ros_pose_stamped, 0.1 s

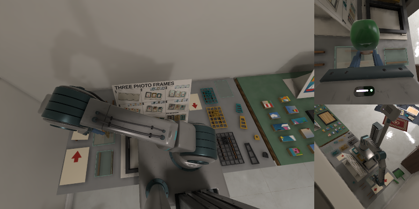R 235 428 81, -18 -57 -80, -97 -4 24, 35. Base. Head -6 62. Camera -13 143 797, 47 -5 -88, -10 -99 0
pose: {position: {x: 0.2348, y: 0.4277, z: 0.0810}, orientation: {x: 0.708, y: -0.632, z: 0.128, w: 0.287}}
gripper: {position: 0.0346}
base: {forward: 0.0000, left: 0.0000, turn_left: 0.000}
head: {pan: -0.103, tilt: 1.083}

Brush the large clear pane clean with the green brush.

pose: {position: {x: 0.2257, y: 0.4269, z: 0.0798}, orientation: {x: 0.709, y: -0.631, z: 0.123, w: 0.290}}
gripper: {position: 0.0247}
base: {forward: -0.0001, left: 0.0000, turn_left: 0.000}
